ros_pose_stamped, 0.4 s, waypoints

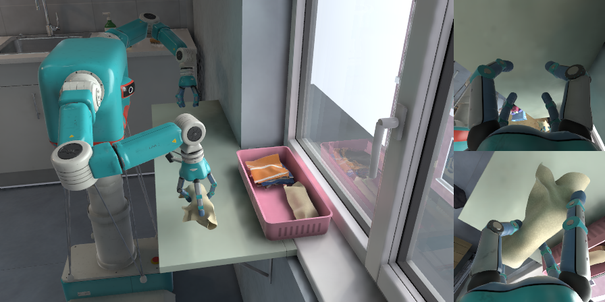R 354 -512 104, 7 1 -100, 100 4 7, 37, tips 0 -24 123, 81 0 120, 0 26 124, -77 0 121. L 371 246 89, -1 -35 -94, 85 49 -19, 69, tips 0 41 123, 42 0 123, 0 -41 123, -41 0 123. Base. Camera 305 -1492 768, 12 88 -47, 99 -14 -1
right_pose: {position: {x: 0.3541, y: -0.5124, z: 0.1043}, orientation: {x: 0.694, y: 0.719, z: 0.027, w: 0.024}}
right_gripper: {position: 0.0372}
right_thumb: {thumb_x: 0.0000, thumb_y: -0.0242, thumb_z: 0.1233}
right_index: {index_x: 0.0810, index_y: 0.0000, index_z: 0.1200}
right_middle: {middle_x: 0.0000, middle_y: 0.0264, middle_z: 0.1236}
right_ring: {ring_x: -0.0775, ring_y: 0.0000, ring_z: 0.1210}
left_pose: {position: {x: 0.3707, y: 0.2456, z: 0.0888}, orientation: {x: 0.478, y: 0.860, z: -0.156, w: 0.083}}
left_gripper: {position: 0.0693}
left_thumb: {thumb_x: 0.0000, thumb_y: 0.0413, thumb_z: 0.1228}
left_index: {index_x: 0.0416, index_y: 0.0000, index_z: 0.1228}
left_middle: {middle_x: 0.0000, middle_y: -0.0414, middle_z: 0.1228}
left_ring: {ring_x: -0.0414, ring_y: 0.0000, ring_z: 0.1231}
base: {forward: 0.0000, left: 0.0000, turn_left: 0.000}

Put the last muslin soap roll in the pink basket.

right_pose: {position: {x: 0.3870, y: -0.5070, z: 0.1380}, orientation: {x: 0.693, y: 0.719, z: 0.037, w: 0.036}}
right_gripper: {position: 0.0223}
right_thumb: {thumb_x: 0.0000, thumb_y: -0.0054, thumb_z: 0.1144}
right_index: {index_x: 0.0848, index_y: 0.0000, index_z: 0.1174}
right_middle: {middle_x: 0.0000, middle_y: -0.0014, middle_z: 0.1100}
right_ring: {ring_x: -0.0751, ring_y: 0.0000, ring_z: 0.1221}
left_pose: {position: {x: 0.3705, y: 0.2457, z: 0.0889}, orientation: {x: 0.478, y: 0.860, z: -0.156, w: 0.083}}
left_gripper: {position: 0.0696}
left_thumb: {thumb_x: 0.0000, thumb_y: 0.0415, thumb_z: 0.1229}
left_index: {index_x: 0.0419, index_y: 0.0000, index_z: 0.1229}
left_middle: {middle_x: 0.0000, middle_y: -0.0416, middle_z: 0.1227}
left_ring: {ring_x: -0.0417, ring_y: 0.0000, ring_z: 0.1231}
